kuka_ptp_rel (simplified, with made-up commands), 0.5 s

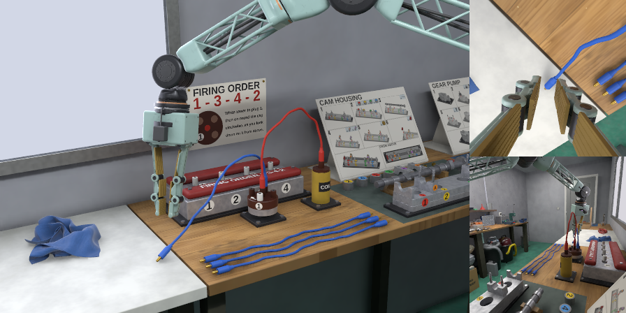R joints 40 64 56 15 59 94, 877 -623 123, 17 14 -97, -61 79 0, 24. Torso joints 221. Camera 1347 615 653, -46 -84 -29, -87 48 -3

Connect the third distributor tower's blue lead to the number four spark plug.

PTP_REL {A1 -0.82, A2 -0.49, A3 5.04, A4 4.32, A5 -7.80, A6 6.73}
GRIP(24.5)
